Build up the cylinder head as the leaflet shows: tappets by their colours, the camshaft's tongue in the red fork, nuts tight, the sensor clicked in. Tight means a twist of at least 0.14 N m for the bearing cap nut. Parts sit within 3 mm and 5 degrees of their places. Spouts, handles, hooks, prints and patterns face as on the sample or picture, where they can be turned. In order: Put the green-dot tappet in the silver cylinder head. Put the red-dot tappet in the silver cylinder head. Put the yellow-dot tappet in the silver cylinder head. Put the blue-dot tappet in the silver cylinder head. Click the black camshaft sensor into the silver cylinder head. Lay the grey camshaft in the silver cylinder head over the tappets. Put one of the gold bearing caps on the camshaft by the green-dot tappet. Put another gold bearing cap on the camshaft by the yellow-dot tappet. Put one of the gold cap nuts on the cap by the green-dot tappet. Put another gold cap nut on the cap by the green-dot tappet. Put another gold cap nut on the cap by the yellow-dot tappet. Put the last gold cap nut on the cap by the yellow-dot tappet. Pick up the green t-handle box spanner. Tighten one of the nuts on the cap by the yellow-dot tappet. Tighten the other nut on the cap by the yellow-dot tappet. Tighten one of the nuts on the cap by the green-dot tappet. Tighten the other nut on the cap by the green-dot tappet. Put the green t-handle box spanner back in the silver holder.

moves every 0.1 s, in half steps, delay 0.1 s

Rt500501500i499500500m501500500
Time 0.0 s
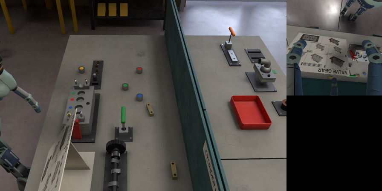C542 R405647397500600500534500594142t500418647i571541647m429541647e332584444

R500500503500504500500t500512500i490494500m510494500
R501502506500510500500
R502512514500518500500t500510499i491495499m509495499
R503524520500528500500t500507499i491495499m509495499
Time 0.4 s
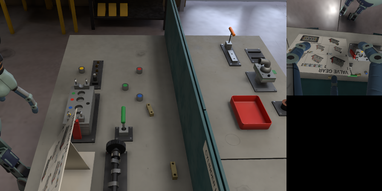C542 R405648398500600500539500592126t500429647i561535647m439535647e332584445

R502536527500538500500t500506500i490495500m510495500
R505546534500548500500t500505500i490494500m510494500
R506554539500556500500t500506500i489494500m511494500
R505560541500560500500t500507500i490494500m510494500
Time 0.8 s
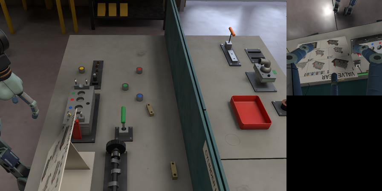C542 R406656405500600500566500575104t500437647i550529647m450529647e331584446

R503562542500562500500t500508500i490494500m510494500
R505564544500564500500t500508500i490494500m510494500
R506562542501562498500t500509500i490494500m510494500
R505560541501560498500t500509500i490494500m510494500
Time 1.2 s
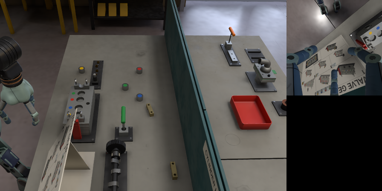C542 R407671414500600499593501536079t500446646i538522647m462522647e331584447

R504554538500554500500t500511500i496497500m504497500
R505546531500546500500t500512500i496498500m504498500
R503534522501534498500t500512500i498499500m502499500
R501524516501522498500t500509498i485491495m515491495
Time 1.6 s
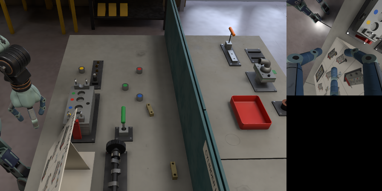C542 R408682421500600500600500499059t500460647i531518647m469518647e333584447

R500514507500512500500t500504500i499499500m501499500
R500504503t500511497i488493496m512493496
Rt500499501i506504502m494504502
hold
